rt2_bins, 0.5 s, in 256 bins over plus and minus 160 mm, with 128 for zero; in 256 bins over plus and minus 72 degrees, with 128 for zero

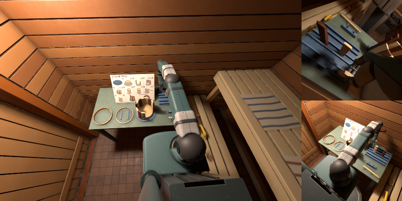R 716 10 937, 42 -8 -90, -90 9 -43, 9, tips 15 34 124, 23 58 125, 6 59 125. Base. Head -4 58. Camera 9 168 1744, 53 -4 -85, -7 -100 0

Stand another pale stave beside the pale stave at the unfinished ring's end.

0 115 129 189 128 127 128 255 128 128 128 128 128 128 128 128 128 128 128 128 128 128
